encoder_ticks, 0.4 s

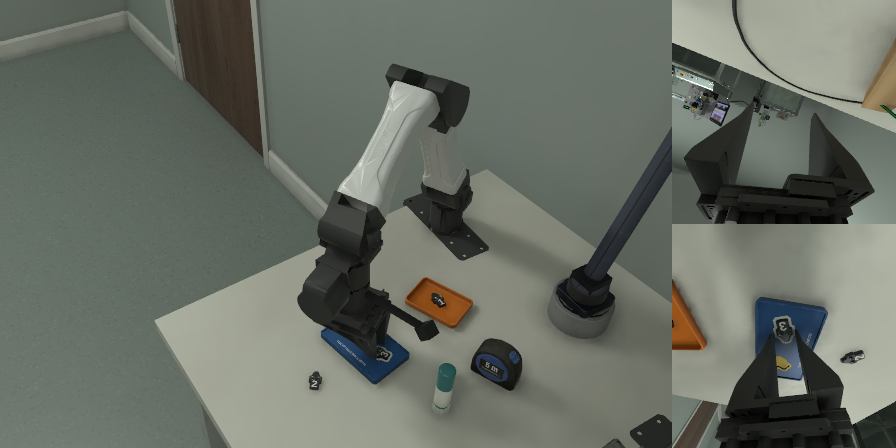R joints 29 23 99 61 90 86, 341 -94 823, -6 -2 -100, 84 54 -6, 28. L joints -16 -50 147 33 72 1, 287 310 919, 79 -9 -61, -5 98 -21, 75. Camera 726 465 1685, -36 -65 -67, -88 48 0
2376,2315,3173,2743,3068,3025,28,1867,1475,3723,2420,2871,2059,75

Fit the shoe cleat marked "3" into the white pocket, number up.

2390,2269,3101,2832,3089,3010,41,1867,1475,3723,2420,2871,2059,75
